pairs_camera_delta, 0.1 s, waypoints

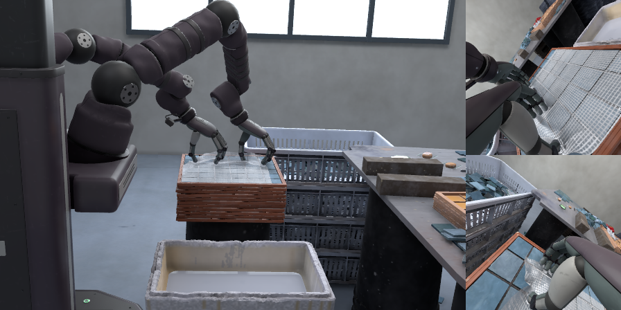R 72 16 1772, -3 95 30, 100 2 5, 53, tips 15 8 139, 20 78 140, 4 74 140, -12 75 136, -27 77 120. L -90 15 1749, 6 91 42, -98 -3 20, 57, tips 16 -3 138, 21 -76 140, 4 -75 140, -12 -75 136, -27 -77 120. Camera 1100, 3 -96 -26

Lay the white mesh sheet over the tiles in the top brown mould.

R: position x=+2 y=+0 z=+0 rotation rx=+0.5 ry=-0.4 rz=-0.3 thumb thumb_x=+0 thumb_y=-2 thumb_z=+0 index index_x=+0 index_y=+0 index_z=+0 middle middle_x=+0 middle_y=-2 middle_z=+1 ring ring_x=+0 ring_y=-3 ring_z=+0 little little_x=-1 little_y=-2 little_z=+0 | L: position x=-5 y=+3 z=+1 rotation rx=+0.2 ry=+0.0 rz=+0.7 grip=+7 thumb thumb_x=+1 thumb_y=+8 thumb_z=+0 index index_x=+0 index_y=+2 index_z=+0 middle middle_x=+0 middle_y=+1 middle_z=+0 ring ring_x=+0 ring_y=+3 ring_z=+0 little little_x=-1 little_y=+2 little_z=+0
